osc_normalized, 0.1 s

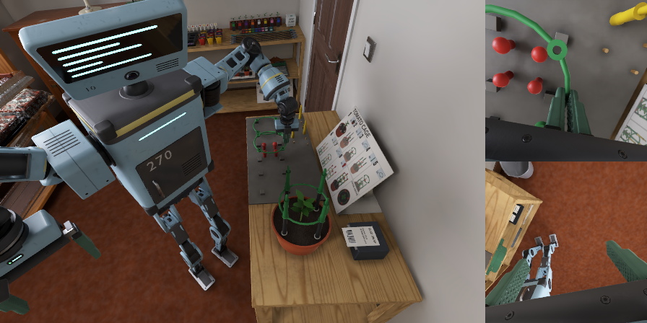R 374 -376 559, 3 0 -100, 0 -100 0, 110. L 154 565 96, 0 0 -100, 71 71 0, 6. Base. Camera 730 -242 973, -53 45 -72, 71 70 -9

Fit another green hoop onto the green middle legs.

[0.000, 0.000, 0.000, 0.000, 0.000, 0.000, -1.00, 0.060, -0.030, 0.130, 0.001, -0.001, -0.014, 0.99, 0.000, 0.000, 0.000]
